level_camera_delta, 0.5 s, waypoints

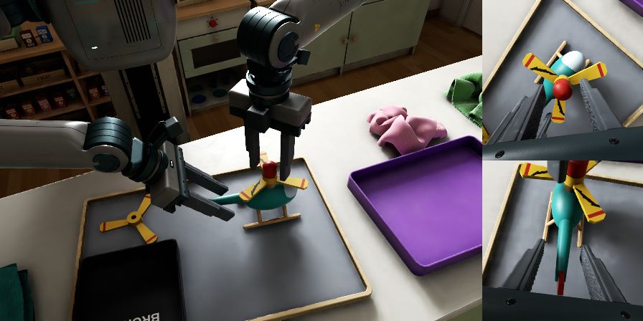R -73 565 450, 63 77 14, 21 0 -98, 56. L 23 489 470, 0 100 0, 85 0 -53, 54. Camera 1349, -5 71 71, 100 6 0

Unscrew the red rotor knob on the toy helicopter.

R502503500500500500466 L500502500500503499463
